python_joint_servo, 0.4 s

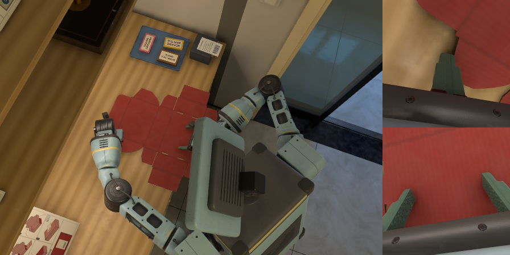R joints 102 38 -110 126 28 -60 77, 450 -74 18, 53 32 -78, 51 -86 0, 99. L joints 109 18 -108 50 102 -74 -10, 643 195 23, -1 -2 -100, -64 -76 3, 0. Torso joints 443. Base. Camera 118 323 1591, 21 -27 -94, -65 -75 7
right.servo_j([1.772, 0.663, -1.915, 2.197, 0.486, -1.052, 1.350])
right.gripper.move(0.099)
left.servo_j([1.910, 0.313, -1.884, 0.871, 1.779, -1.288, -0.168])
left.gripper.move(0.000)
torso.move(0.443)
base.move(0.000, 0.000, 0.000)

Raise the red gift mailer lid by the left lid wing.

right.servo_j([1.765, 0.659, -1.918, 2.185, 0.488, -1.044, 1.351])
left.servo_j([2.001, 0.370, -1.849, 1.018, 1.778, -1.365, -0.084])
